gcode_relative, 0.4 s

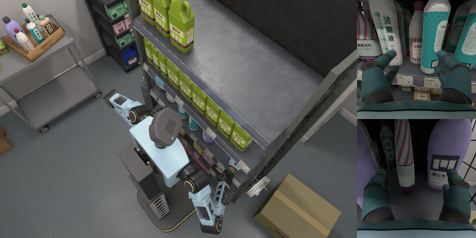R 487 -223 100, 97 24 0, 24 -97 0, 112, tips 19 -67 131, 19 67 131, -19 67 131, -19 -67 131. L 285 305 103, 99 13 -1, 13 -99 0, 78, tips 19 47 131, 19 -47 132, -19 -47 131, -19 48 131. Base. Camera -173 -464 1655, 28 39 -88, 78 -63 -3

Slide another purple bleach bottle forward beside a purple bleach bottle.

T1 G91 G1 X26.7 Y-34.4 Z-0.2 A-0.3 B-0.2 C-11.6 S111.7
T2 G91 G1 X0.0 Y0.3 Z-0.1 A0.0 B0.0 C0.0 S78.6
